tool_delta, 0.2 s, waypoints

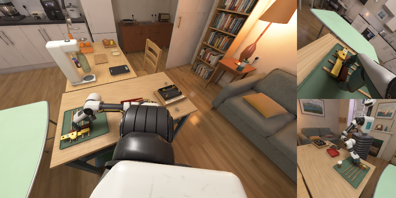R -398 633 311, -8 100 -4, -91 -8 -41, 55, tips 15 12 125, 23 82 126, 6 82 125, -10 40 66, -21 39 60. Base. Head -85 48. Camera 1430, 3 75 67, 100 -5 0

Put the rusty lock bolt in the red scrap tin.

R500499507500500500501t500500500i500500500r500500500l500500499 B500500500 E500500
